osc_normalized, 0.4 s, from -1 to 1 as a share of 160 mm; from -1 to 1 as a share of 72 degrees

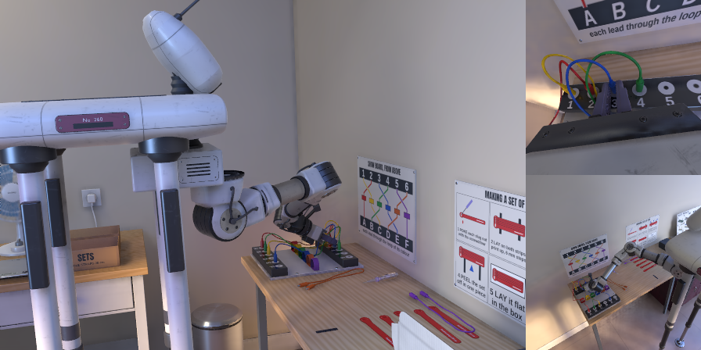R 724 500 58, 84 14 -52, 16 -99 0, 11. Base. Camera 47 -1252 608, 24 96 -16, 97 -24 -5

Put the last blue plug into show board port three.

[0.001, 0.000, 0.001, -0.003, 0.001, 0.002, 0.07, 0.000, 0.000, 0.000]
